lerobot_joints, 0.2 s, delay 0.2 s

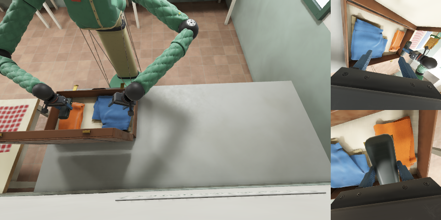R joints 57 40 -68 103 65 -94 56, 756 -165 985, 0 0 -100, 1 -100 0, 60. L joints 69 52 -73 93 112 -69 37, 823 231 1123, -5 -64 -77, 9 -77 64, 75. Torso joints 857. Base. Camera 1229 510 1894, -44 -1 -90, 2 100 -2
{"right_j1.pos": 56.7, "right_j2.pos": 40.2, "right_j3.pos": -68.2, "right_j4.pos": 102.7, "right_j5.pos": 65.1, "right_j6.pos": -93.9, "right_j7.pos": 56.0, "right_grip.pos": 54, "left_j1.pos": 69.3, "left_j2.pos": 52.4, "left_j3.pos": -72.9, "left_j4.pos": 93.5, "left_j5.pos": 111.6, "left_j6.pos": -68.9, "left_j7.pos": 36.7, "left_grip.pos": 68, "t1.pos": 856.7, "forward.pos": 0.0, "left.pos": 0.0, "turn_left.pos": 0.0}

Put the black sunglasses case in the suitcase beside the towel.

{"right_j1.pos": 56.8, "right_j2.pos": 35.9, "right_j3.pos": -69.3, "right_j4.pos": 97.4, "right_j5.pos": 63.3, "right_j6.pos": -92.4, "right_j7.pos": 55.2, "right_grip.pos": 45, "left_j1.pos": 68.2, "left_j2.pos": 53.6, "left_j3.pos": -70.8, "left_j4.pos": 88.6, "left_j5.pos": 119.1, "left_j6.pos": -67.1, "left_j7.pos": 42.9, "left_grip.pos": 68, "t1.pos": 856.6, "forward.pos": 0.0, "left.pos": 0.0, "turn_left.pos": 0.0}
